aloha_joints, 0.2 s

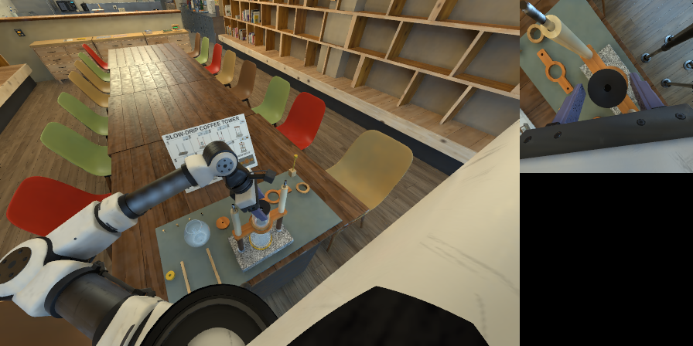R joints -44 84 80 137 76 79 25, 500 -212 993, -19 -38 -91, -89 45 0, 69. Torso joints 672. Base. Head -32 46. Camera 238 -43 1465, 59 -37 -72, -53 -85 0
[-0.773, 1.465, 1.390, 2.384, 1.328, 1.374, 0.431, 0.62, 0.672, 0.000, 0.000, 0.000, -0.557, 0.806]

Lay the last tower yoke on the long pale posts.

[-0.765, 1.478, 1.363, 2.375, 1.302, 1.383, 0.427, 0.62, 0.672, 0.000, 0.000, 0.000, -0.557, 0.806]
